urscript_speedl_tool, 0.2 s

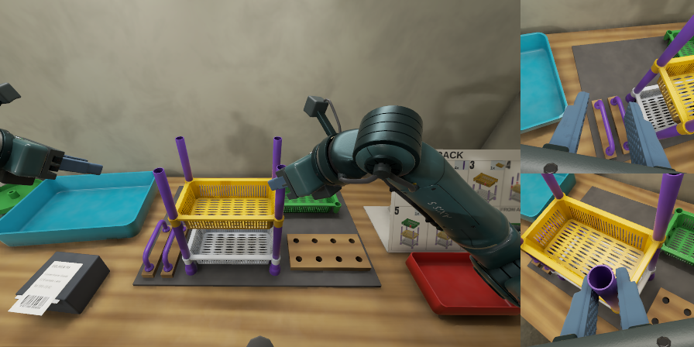R 38 257 328, -48 68 55, 75 0 66, 19. L -343 245 360, 31 68 67, 91 0 -42, 37. Base. Head 0 36. Camera 1353, 0 59 81, 100 0 0

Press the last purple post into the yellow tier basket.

speedl(in_tool([-0.005, 0.000, 0.005, 0.00, 0.00, 0.00]), a=5) # right
rq_move(232) # right
speedl(in_tool([0.000, 0.000, 0.000, 0.00, 0.00, 0.00]), a=5) # left
rq_move(170) # left
set_base([0.000, 0.000, 0.00])
set_head([0.00, 0.00])
